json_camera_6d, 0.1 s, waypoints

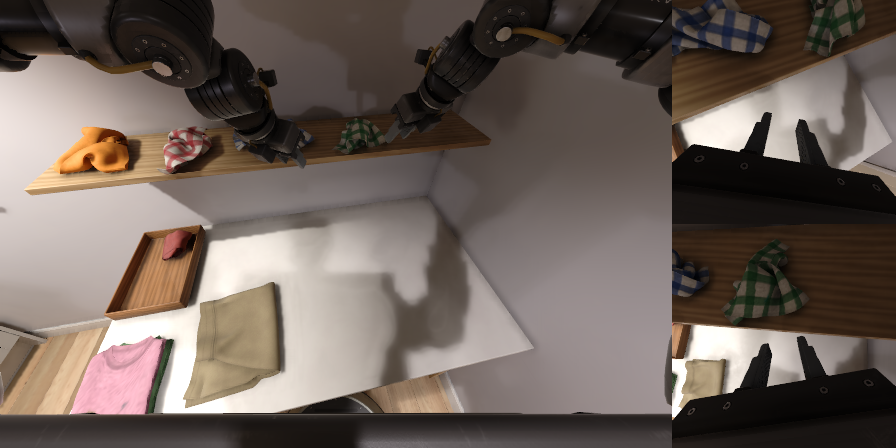R 150 -219 549, -26 19 95, 88 -35 31, 37. L -96 -142 494, 24 19 95, 90 32 -29, 35. Base. Head 0 48. Camera 1527, 0 -67 -74
{"right": {"position": [0.150, -0.219, 0.549], "rotation": [-0.392, -0.916, 0.079, 0.882, -0.351, 0.315], "gripper": 0.037}, "left": {"position": [-0.096, -0.142, 0.494], "rotation": [0.362, -0.928, 0.089, 0.900, 0.322, -0.294], "gripper": 0.035}, "base": [0.000, 0.000, 0.000], "head": [-0.001, 0.837]}

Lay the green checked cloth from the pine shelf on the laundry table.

{"right": {"position": [0.148, -0.233, 0.549], "rotation": [-0.368, -0.925, 0.093, 0.896, -0.327, 0.299], "gripper": 0.037}, "left": {"position": [-0.082, -0.153, 0.499], "rotation": [0.327, -0.939, 0.104, 0.919, 0.291, -0.264], "gripper": 0.035}, "base": [0.000, 0.000, -0.001], "head": [-0.003, 0.838]}
